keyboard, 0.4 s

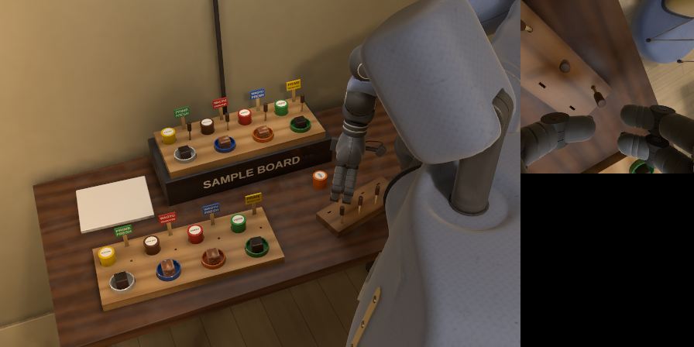R 163 1176 1232, -16 96 -23, -17 -26 -95, 22, tips 0 -23 159, 15 22 160, -15 21 160. Base. Camera 1298, -2 66 75, 100 4 0

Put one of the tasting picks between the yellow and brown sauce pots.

> d6 f13 w2 k1 e1
